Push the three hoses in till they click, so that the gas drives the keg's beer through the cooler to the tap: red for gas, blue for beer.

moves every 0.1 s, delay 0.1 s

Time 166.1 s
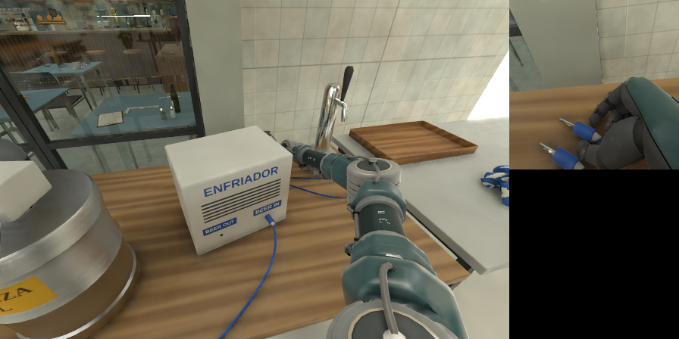C536 R499628438433574505508500600014t516527624i515567625m506543574r490540566l479539560e561571337 E456536

Rt498502500i500497500
R499502497t498504500i500495500
R499501497
Rt498505500i500494500
Rt498505500i500494500
Rt498505500i500494500
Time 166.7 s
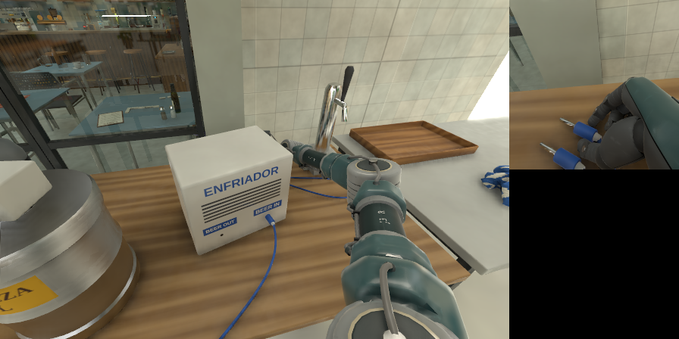C536 R499627437433574505508500600008t517530625i515562626m506543574r490540566l479539560e561571337 E456536

Rt498503500
Rt500511497i502488496m500500499r500500499l500500499
Rt501521492i504479491m500500497r500500497l500500497
Rt502530487i506472486l501500497
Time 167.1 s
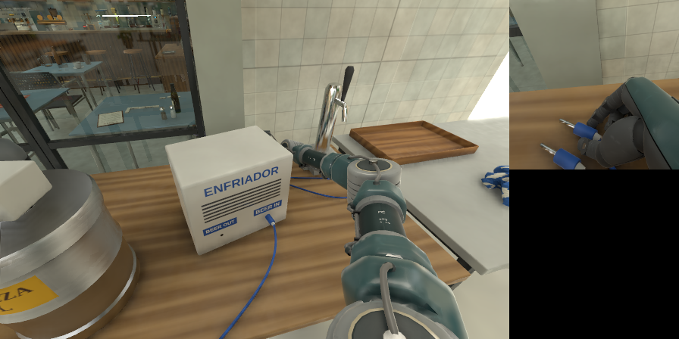C536 R499627438433574506508500600005t517531625i516559626m506543574r490540566l479539559e561571337 E456536

R500500497i505474487m500500497r500500497
R504493497i505473487m500500497r500500497l501501497
R508484497m500500497r500500497
R511474497t501525490i505475489m500500497r500500497l500500498
